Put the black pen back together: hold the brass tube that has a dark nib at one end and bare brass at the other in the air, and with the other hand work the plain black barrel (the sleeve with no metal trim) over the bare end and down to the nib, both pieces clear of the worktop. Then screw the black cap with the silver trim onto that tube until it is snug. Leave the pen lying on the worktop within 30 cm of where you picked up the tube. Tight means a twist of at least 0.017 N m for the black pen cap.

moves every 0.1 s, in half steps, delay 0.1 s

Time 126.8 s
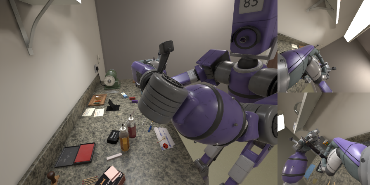C524 R512541353535525410407496463001t519535606i519556608m507546563r490544556e539581457 L513518357553492584584494446010t519471606i518436608m506456566r489457558e574552319

Lm500500505r500501504
Rt501507497 Lt499498500i500501500r501502504
hold
hold
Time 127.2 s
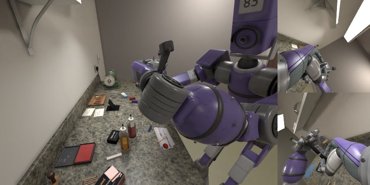C524 R512541353535525410407497463002t519534607i520556607m507546562r490544555e539581457 L513518357553492584584494446010t518471607i518435608m506457573r490459564e574552319

L501500498499482497500m500500501r500500501
L501500498499464497500
L505502496498450499500
L504500497498440499500
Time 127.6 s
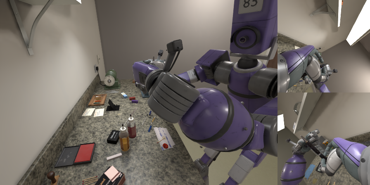C524 R512541353535525410407497463002t519534607i520556607m507546562r490544555e539581457 L513518357542492591590492458009t517470606i518436608m506457574r490460566e577560315

L504500500499430497500
L506500501496422498500
L508498502496422500500
L509496505497428501500
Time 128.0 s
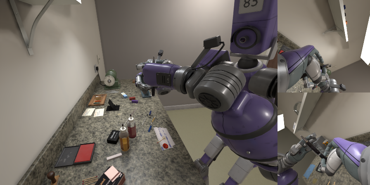C524 R512541353535525410407497463002t519534607i520556607m507546562r490544555e539581457 L511519357491495600599490508009t517470606i518436608m506457574r490460566e591575302

L505498507497432501500
L504500506497428501500
L501498503497424501500
L500496500495420502500
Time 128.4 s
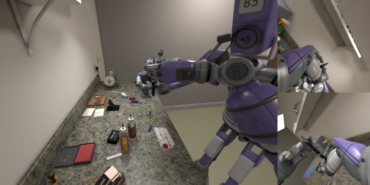C524 R512541353535525410407497463002t519534607i520556607m507546562r490544555e539581457 L511519357442498582582492557009t517470606i518436608m506457574r490460566e594576299

L499496502495418502500
L501498503495416502500e427460577
L500498504493424501500
L500500504493434501500
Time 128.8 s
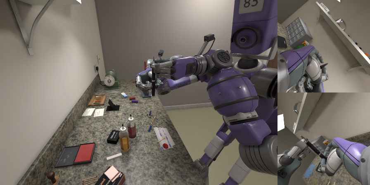C524 R512541353535525410407497463002t519534607i520556607m507546562r490544555e539581457 L510518356406498535535496594009t517470606i518436608m506457574r490460566e581572313

L500500504496444500500
L498500504496460500500
L499500502498482499500
hold
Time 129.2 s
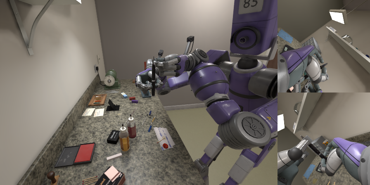C524 R512541353535525410407497463002t519534607i520556607m507546562r490544555e539581457 L509518355400498496496501600009t517470606i518436608m506457574r490460566e573564326

Rt500508496m500500501r500500501
hold
hold
Li500501500
